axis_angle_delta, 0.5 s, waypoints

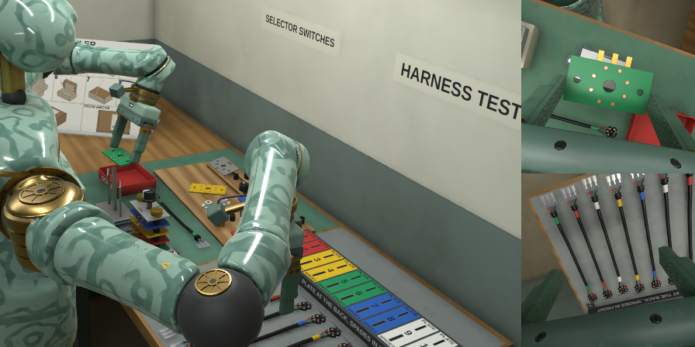R 381 -322 188, 0 0 -100, 0 100 0, 110. L 368 318 165, -38 -6 -92, -14 99 -1, 93. Base. Camera -77 -1044 764, 47 78 -41, 87 -49 6

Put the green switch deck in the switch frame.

right position: 0.0 0.1 0.0; rotation: -0.42 0.16 0.89 0.3
left position: -1.9 -1.5 -1.0; rotation: -0.04 0.09 -1.00 5.4; gripper: 8.2
base: 0.0 0.0 0.0
